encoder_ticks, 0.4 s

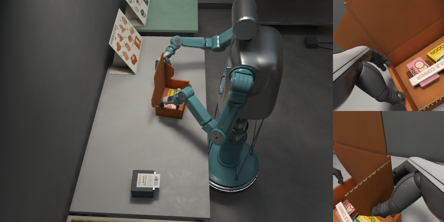R joints 33 25 -24 87 75 -62 11, 509 -90 157, -26 70 -67, 93 36 0, 46, tips 14 0 124, 21 61 125, 5 62 126. L joints 10 20 -26 124 10 -82 39, 415 132 98, -2 -21 -98, -100 -1 2, 71, tips 17 -5 124, 23 -92 125, 4 -90 125. Torso joints 367. Base. Camera 130 1323 1485, 16 -63 -76, -97 -23 -2
2422,2332,1771,3037,2904,1340,2179,46,14,0,124,21,61,125,5,62,126,2158,2277,1755,3457,2160,1113,2493,71,17,-5,124,23,-92,125,4,-90,125,367,0,0,2048

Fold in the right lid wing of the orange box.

2425,2329,1769,3033,2902,1341,2180,25,15,10,125,21,59,124,5,59,125,2154,2276,1749,3428,2164,1116,2490,70,15,-5,124,22,-90,125,4,-89,125,366,0,0,2048
